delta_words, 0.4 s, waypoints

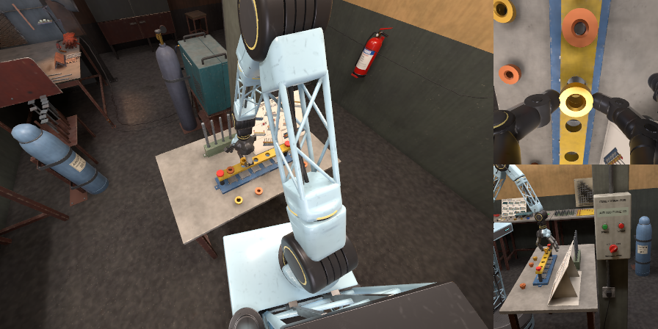R -14 777 579, 0 100 -1, -48 1 88, 35, tips 0 -30 175, 30 94 176, 0 28 177, -30 95 176. Camera 929, 0 82 58, 100 0 0

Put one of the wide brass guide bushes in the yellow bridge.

R left 3 down 11 near 1 tipaway 0 close 14t500526490i500500500m500459481r500500500
